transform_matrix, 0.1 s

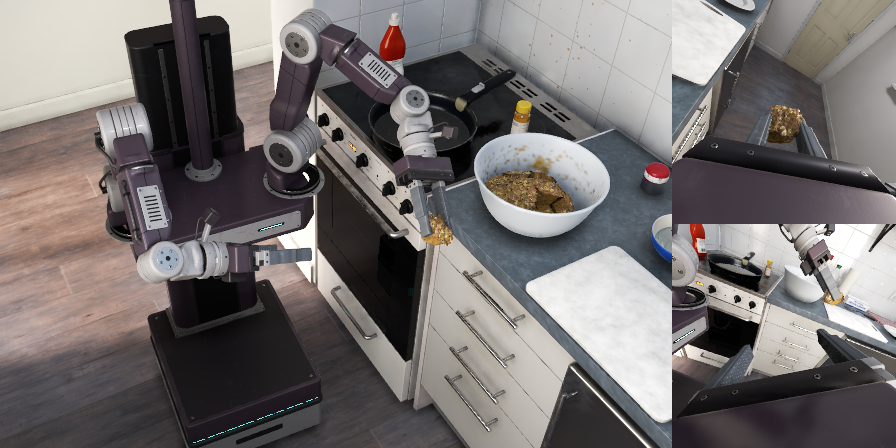R 407 38 115, -10 93 -35, 80 28 52, 110. L 501 309 154, 83 -18 -54, 3 -93 35, 38. Camera 1412 -327 1143, -68 31 -67, 41 91 1
right matrix: -0.586 0.805 -0.098 0.407 0.234 0.284 0.930 0.038 0.776 0.522 -0.355 0.115; gripper: 0.110
left matrix: 0.563 0.030 0.826 0.501 0.309 -0.935 -0.177 0.309 0.766 0.355 -0.535 0.154; gripper: 0.038

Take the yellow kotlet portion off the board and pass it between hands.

right matrix: -0.676 0.721 -0.155 0.411 0.143 0.334 0.931 0.053 0.723 0.607 -0.329 0.132
left matrix: 0.606 -0.107 0.788 0.482 0.267 -0.906 -0.328 0.277 0.749 0.409 -0.520 0.160
